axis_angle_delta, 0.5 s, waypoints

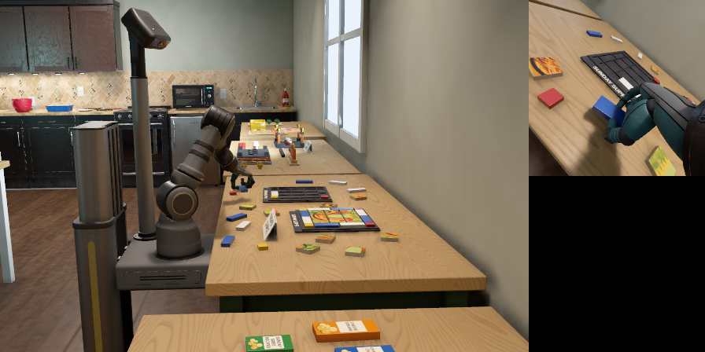R 248 459 39, -5 23 -97, 98 19 0, 12, tips 14 22 90, 15 56 92, 5 38 53. Base. Camera 257 -1534 476, 4 98 -19, 100 -4 -1

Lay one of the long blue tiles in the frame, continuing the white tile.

position: 8.1 6.0 0.8; rotation: 0.05 0.01 -1.00 8.9; gripper: 0.0; thumb: 0.0 0.5 -0.2; index: 0.1 -0.4 -0.2; middle: 0.0 0.0 0.1
base: 0.0 0.0 0.0
